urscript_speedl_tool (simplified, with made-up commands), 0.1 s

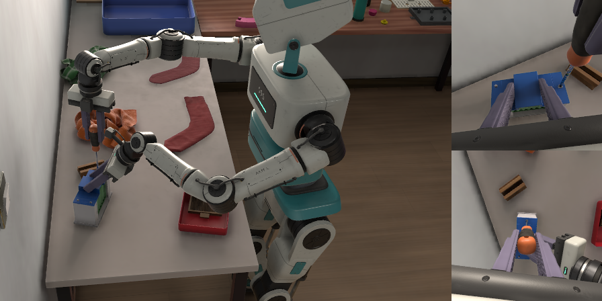R -322 1152 1417, 0 100 0, 97 0 -24, 31. L -331 1284 1350, -66 75 10, 15 0 99, 48. Base. Camera 1403, 5 64 77, 100 -7 0

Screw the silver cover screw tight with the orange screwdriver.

right: speedl(in_tool([0.002, -0.005, 0.000, 0.04, 0.01, 0.86]), a=5)
right: rq_move(214)
left: speedl(in_tool([0.000, 0.000, 0.000, 0.00, 0.00, 0.00]), a=5)
left: rq_move(172)
set_base([0.000, 0.000, 0.00])
